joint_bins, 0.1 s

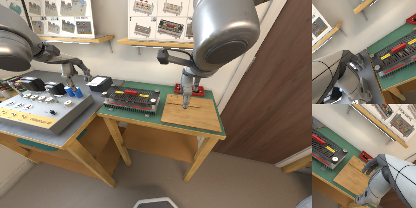R joints 150 64 -116 130 -81 70 -78, 426 -132 198, 1 1 -100, 95 -30 1, 69, tips 12 9 134, 25 93 135, 7 94 135, -11 44 71. L joints 128 90 -113 131 84 -55 59, 570 286 191, 1 0 -100, -98 18 -1, 69, tips 12 -9 134, 26 -93 135, 7 -94 135, -11 -43 71. Torso joints 564. Base. Head -5 41. Camera 137 -6 421, 76 -6 -65, -8 -100 0

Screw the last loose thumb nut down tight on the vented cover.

128 128 128 128 128 128 128 170 128 128 128 128 128 128 128 128 128 128 128 128 129 130 129 127 134 128 117 170 128 128 128 128 128 128 128 128 128 128 128 128 128 128 128 128 128 128
